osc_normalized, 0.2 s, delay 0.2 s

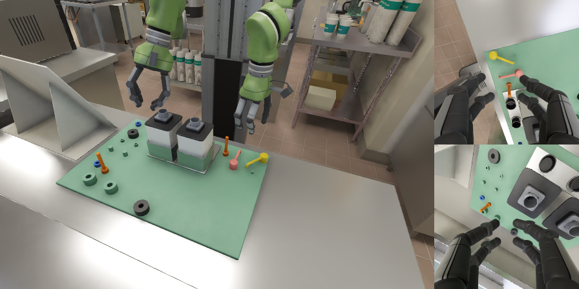R 510 -107 1052, 32 -18 -93, -34 90 -29, 22, tips 19 -19 147, 18 19 147, -18 19 147, -18 -19 147. L 436 177 994, 0 0 -100, 93 -38 0, 59, tips 18 29 147, 18 -46 152, -18 -30 147, -18 30 146. Base. Camera 978 198 1353, -75 -17 -64, -25 97 4

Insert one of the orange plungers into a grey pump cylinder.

[0.017, -0.005, -0.017, 0.094, 0.070, -0.190, 0.66, 0.000, 0.000, 0.000, 0.000, 0.000, 0.000, 0.000, 0.000, 0.000, 0.000, 0.000, 0.000, 0.000, 0.000, 0.000, 0.000, 0.000, 0.000, 0.07, 0.000, 0.000, 0.000, 0.000, 0.000, 0.000, 0.000, 0.000, 0.000, 0.000, 0.000, 0.000, 0.000, 0.000, 0.000]
